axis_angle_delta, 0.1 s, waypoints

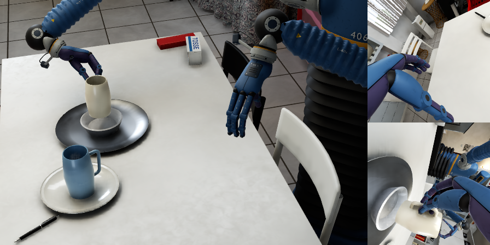R 656 -715 855, 40 71 -57, -87 50 1, 0, tips 15 38 144, 23 57 142, 6 48 143, -10 49 138. L 781 -78 1015, 0 0 -100, -100 0 0, 116, tips 15 27 139, 23 -111 142, 6 -111 142, -10 -112 137. Camera 1933 496 1894, -68 -45 -57, -53 85 -4

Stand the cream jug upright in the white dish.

right position: 0.0 0.0 0.0; rotation: 0.88 -0.47 0.00 0.4; gripper: 0.0; thumb: 0.3 2.6 -0.5; index: -0.2 -1.7 -0.7; middle: -0.1 -1.2 -0.8; ring: 0.0 -0.3 -0.2
left position: 0.0 -0.1 0.0; rotation: -0.72 -0.69 -0.02 0.1
